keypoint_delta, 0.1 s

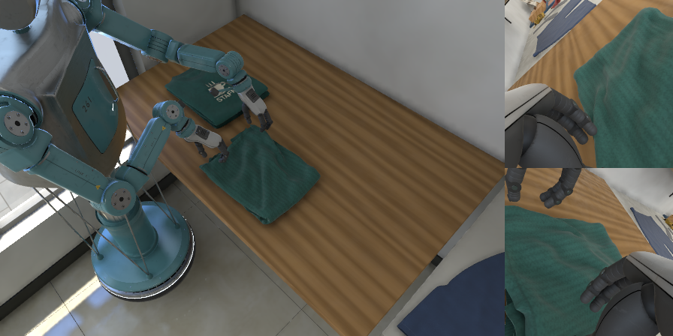R -183 1001 794, 1 100 1, 97 0 -23, 42, tips 15 19 124, 21 75 125, 4 75 125. L -43 1001 923, 0 100 1, -78 -1 62, 41, tips 15 -19 124, 21 -75 125, 4 -75 125. Base. Camera 1888, -4 80 59, 100 6 0

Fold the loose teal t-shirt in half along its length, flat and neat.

R504503499497500504502500490t500500500i500500500m500500500 L502504504496500500506500499t500500500i500500500m500500499 B500500500
